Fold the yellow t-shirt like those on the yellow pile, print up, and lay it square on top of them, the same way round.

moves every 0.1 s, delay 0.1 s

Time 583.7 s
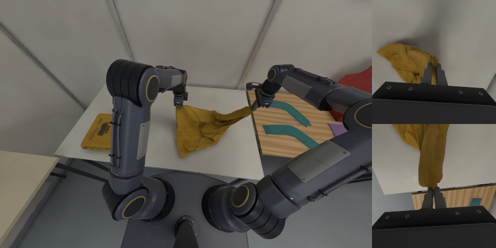C556 R596632364501600510512490599005e600552283 L493645380501599510512490599008e471546309 E506556

R495482504505500499500 L479468502505500500500
R496481504506500500500 L479468503506500500500
R496480504508500500500 L479469504507500499500e486489483
R496478505509500499500 L479468505508500499500
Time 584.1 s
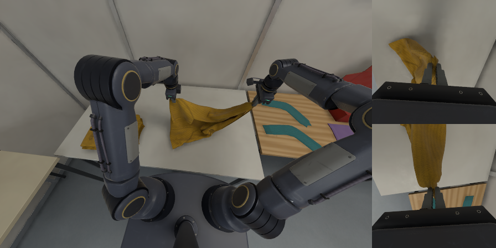C556 R594625366502598517512483598005e598549280 L484631381502598517512482598008e463540302 E506556

R496476505509500499500 L481468505509500499500
R497475506509500499500 L481468505509500499500
R498474506509500499500 L481468505509500499500
R498472506510500499500 L481468506510500499500
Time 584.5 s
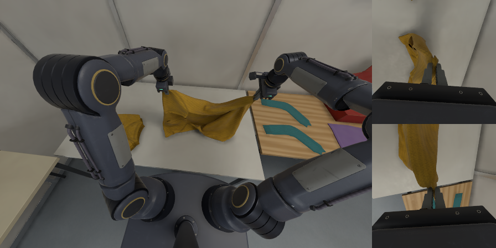C556 R593615369503595530511470595005e596545274 L476618384504595530512470595008e456536294 E506556

R499471505510500499500 L483469506510500499500
R500470506510500499500 L485469507510500499500
R500470507510500499500 L486469509510500499500
R500470509511500498500 L485469511511500499500
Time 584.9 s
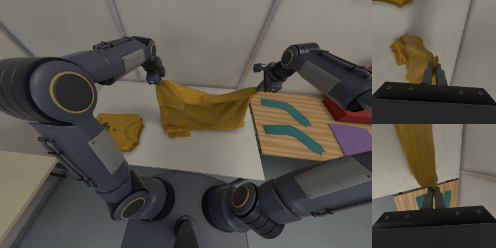C556 R593603372505590543511456589005e594542269 L469604387506590543511457589008e448533287 E506556

R501469511512500498500 L486469513512500499500
R501468514512500499500 L487469515512500499500
R502469516512500499500 L488470517512500499500
R502469518512500499500 L489470520512500499500
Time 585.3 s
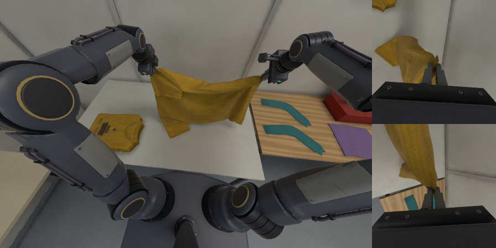C556 R593590377507581558510442581005e592540265 L463591393507581557510442581008e444532283 E506556

R502470519513500499500 L490470521513500498500
R501471520513500498500 L492470521513500498500
R501472521513500498500e504504507 L493471521513500499500e503501504
R502473522512500499500 L495473522512500499500
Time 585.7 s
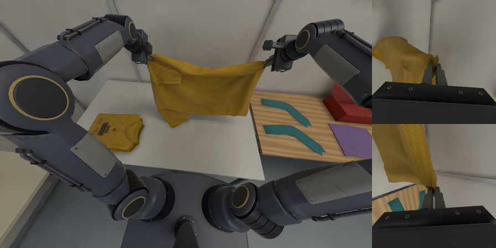C556 R594577386508570571508428569005e592540266 L459578403509570571509428569008e442532283 E506556

R504474522512500499500 L497474522512500499500
R502475522512500499500 L497476523511499499500
R502478521511501499500 L498478522511500499500
R502480521510500499500 L498480522510500498500
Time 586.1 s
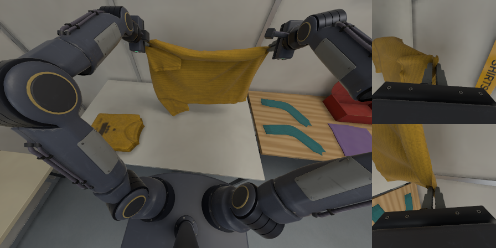C556 R595566396509556582507417556005e593542270 L458567413510556582507417556007e444533287 E506556

R502481521509500499500 L498482521509500499500
R502484519509500499500 L500484519509500499500
R502486518508500499500 L500486518508500499500
R502488516507500499500 L500488516507500499500
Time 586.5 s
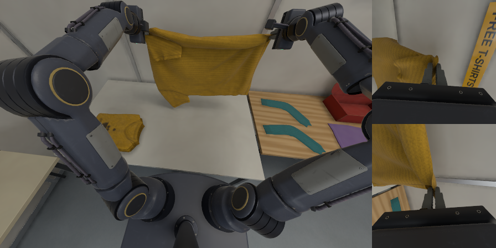C556 R597558406510545589506410544005e594544276 L458559423511545589506410544007e445535292 E506556

R501489513506500499500 L501490513506500500500
R501491511505500499500 L500491511505500500500
R501492508504500500500 L500493508503500499500
R500495506503500500500 L500494506503500499500
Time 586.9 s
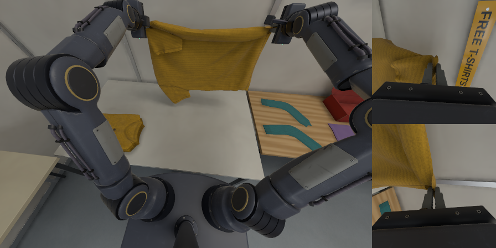C556 R598554412511537592504407537005e594546280 L458555430512537592505407537007e445537297 E506556

R500496504 L500496504
R500497502501501500500 L499497502502500500500
R500498500501501500500 L500498501
R500498499
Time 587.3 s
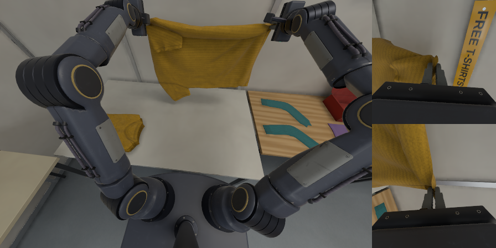C556 R598553415511534593504406534005e593547283 L458554432512534593504406534007e446538299 E506556

hold
hold
L499499498
hold
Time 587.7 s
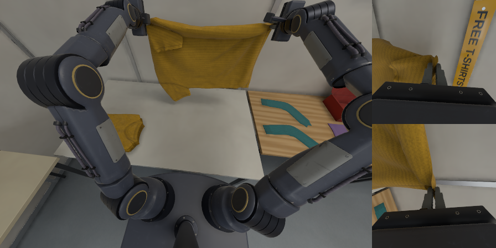C556 R598552415512534593504406534005e593547283 L458554433512534593504406534007e446538299 E506556

hold
hold
hold
hold
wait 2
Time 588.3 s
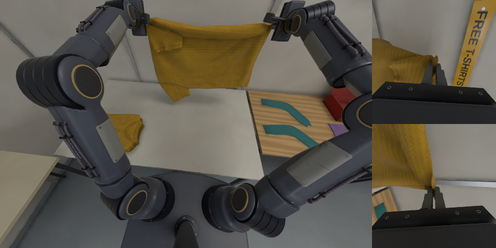C556 R598552415511534593504406534005e593547283 L458554432512534593504406534007e446538299 E506556

hold
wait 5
R500500498 L499500498500499500500
R500501497 L499501497499499500500
R500503494499500500500 L498503494
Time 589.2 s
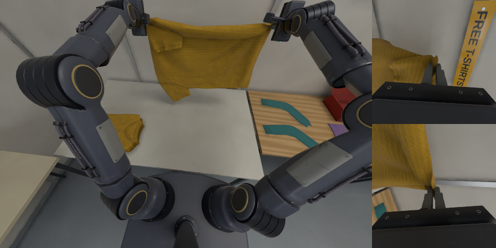C556 R598553415511534593504406534005e593547283 L458554432512534593504406534007e446538299 E506556

R500505492498500500500 L496505491498500500500
R500509489497500500500 L495508488497500501500
R500513486496500500500 L495511485496500501500
R500516483494500500500 L494514482495500500500
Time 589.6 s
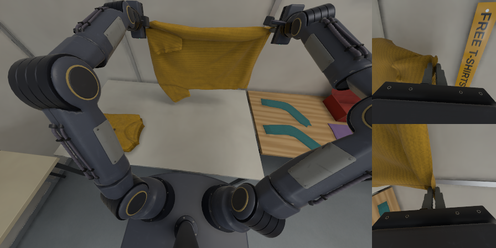C556 R598556412511537592504407537005e594546280 L457557429511537592505407537007e445537297 E506556

R500519481493500501500 L494518479493500500500
R499522479493500501500 L494521477493500501500
R498526477492500501500 L495524475492500501500
R498528476491500501500 L496526474491500501500
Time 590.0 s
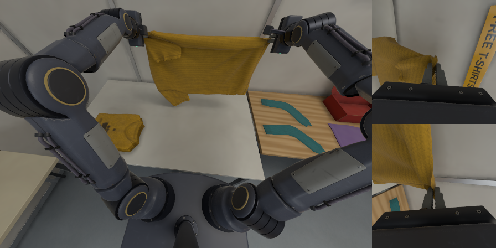C556 R598564405511546588505411545005e594544274 L455564421511546588505411545007e442535291 E506556

R498528477491500501500 L495527474491500501500
R498529477491500501500 L496528475491500501500e500496489
R498529476491500501500 L496529475491499501500
R498529477491500501500 L497528475492500501500
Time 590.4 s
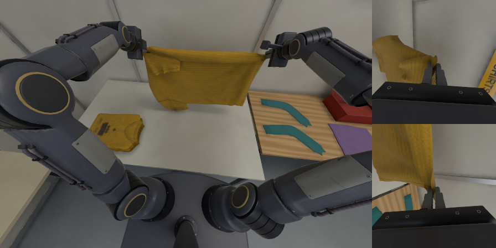C556 R597577395510557582507418557005e594541269 L453577410510557581507418557007e440533285 E506556

R498529477491500500500 L496529475491500501500
R497529477491500501500 L496529476491500501500
R497529477491500501500 L497529476491500501500
R498530477491500501500 L497531475491500501500
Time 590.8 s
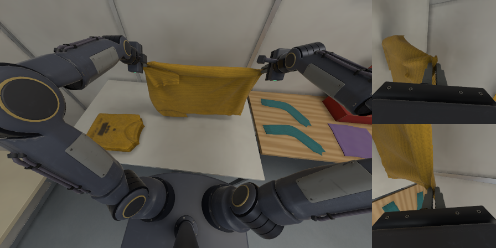C556 R596590386509567574508426567005e593540265 L452589401509567574508426567007e439532281 E506556

R498529478492500501500 L497529476492500501500
R498529478492500501500 L497529476493500501500
R497529477492500500500 L497530476492500501500
R497530476493500500500 L497530475492500501500
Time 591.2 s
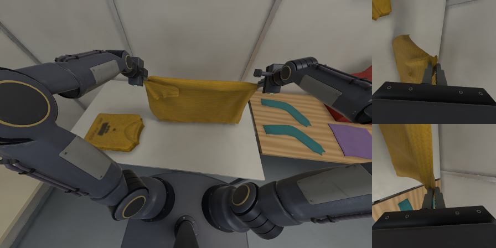C556 R595603377508576565509435575005e593539262 L450603390508576565509434575007e437532279 E506556

R498529477493500501500 L497529475493500501500
R498529477493500501500 L497529475494500501500
R498529477494500501500 L497529476494500501500
R497530477494500501500 L497530475494500501500
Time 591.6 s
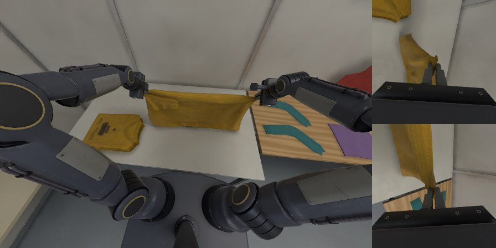C556 R593617367507582556510443582005e592539261 L449616380507582557510443581007e436532278 E506556

R497528477494500500500 L497529475494500501500
R498529477494500500500 L496529475494499501500
R498529477495500501500e506504502 L497529476494499500500
R497530477494500501500 L497530475494500500500
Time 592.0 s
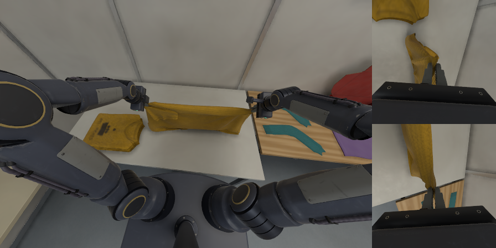C556 R592630357506587549510450586005e593539261 L448630370506587549510450586007e436532278 E506556

R497530477494500500500 L497530475494501501500
R497530477495500500500 L497530475495500501500
R497530476495501500500 L497530475495500501500
R497530476495500501500 L497529474495500501500
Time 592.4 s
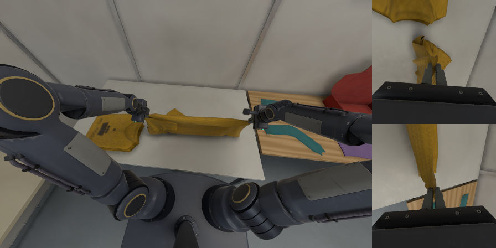C556 R591643348505591542510458590005e595541263 L447643360505591542511458590007e437533282 E506556

R497529476495500501500 L497529474495500500500
R498529476495500500500 L497528475496500500500
R497528477496500500500 L497528475496500501500
R497529476496500500500 L497529474496500501500
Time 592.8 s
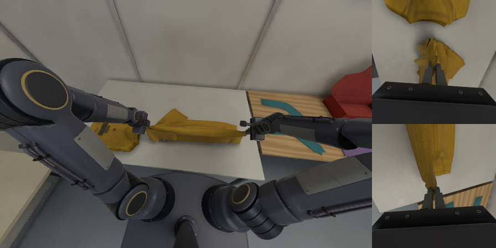C556 R590657338504593535511464593005e596542267 L446656349505593536511464593007e438534288 E506556

R498528476496500500500 L497528474496500500500
R498527476496500500500 L497528474496500500500
R497528475496500500500 L496528474496500501500
R497529474497500500500e508513519 L496528473496500501500
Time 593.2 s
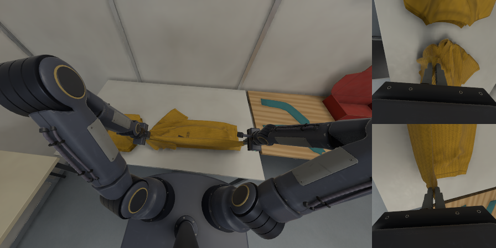C556 R589669328504595530511470595005e597545274 L444669338504595530511469595007e439538297 E506556

R497528474497500500500 L497527472496500500500e496519529
R498527474497501501500 L497526473497500500500e494521529
R498526475497500501500 L497525474497500501500e496524530
R498524477498500500500 L497524475e497526530
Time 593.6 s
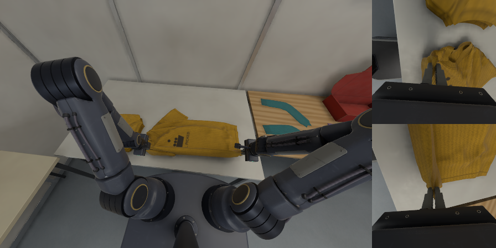C556 R587682317503597525512475596005e604552279 L443681327503597525511474596007e438546310 E506556

R498521480498500500500 L497521477498500500500e497526528
R498518483 L497518481498500500500
R498514486499500500500 L498514484
R498510489499500500500 L499511487499500500500
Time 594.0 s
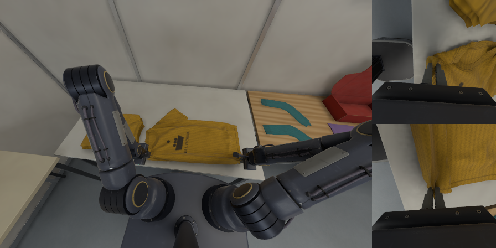C556 R586691309502597522512478597005e615564279 L442690317503597522511478597007e437557322 E506556

R499507491 L498508490
R499505494499500499500 L498505494499500500500
R500503496 L499503497
L499502498
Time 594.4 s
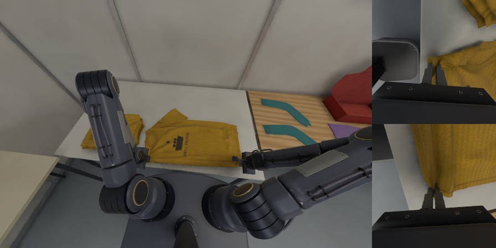C556 R586695305503598521512479597005e619569278 L441694314503598521511478597007e436563327 E506556

hold
hold
hold
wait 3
B496500500
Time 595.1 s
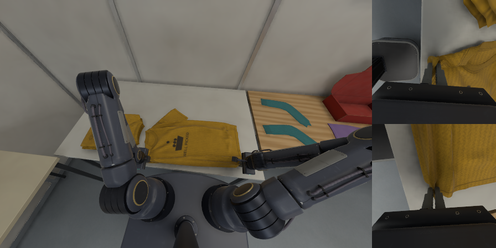C556 R586695305503598521512479597005e619570279 L441694313503598521511478597007e436564327 E506556

B483500499
B468500498
B459500497
B459501497
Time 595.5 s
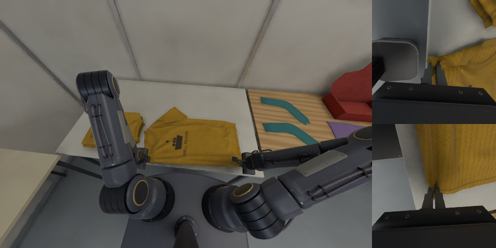C556 R586695304503598520512479597005e619569277 L441694312503598521512479597007e436564326 E506556

B468501498
B485500499
hold
hold
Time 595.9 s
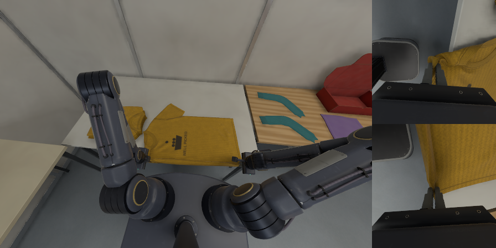C556 R586695306503598521512478597005e620570280 L442694314503598521511478597007e436564329 E506556

hold
hold
hold
hold
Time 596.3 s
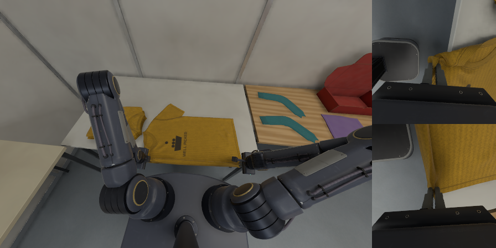C556 R586695305503598521512479597005e619570279 L441694313503598521511479597007e436564327 E506556

hold
hold
R499495499 L500496499
R499490499 L500491500
R499483498 L500485500
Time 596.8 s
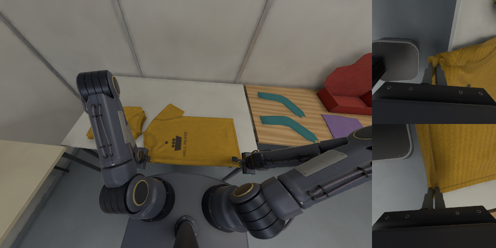C556 R586695305503598521512479597005e619569278 L441694313503598521511479597007e436563327 E506556

R499479497 L500482500
R499482497 L500484500
R499488498 L500489500
R499494499500499501500 L500495500
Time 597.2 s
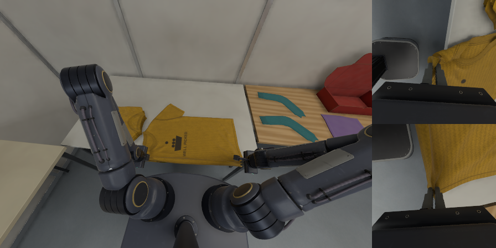C556 R586687304503598521512479597005e613559276 L442687314503598521511479597007e437554319 E506556

hold
R500499500500500500500 L499499499
hold
hold
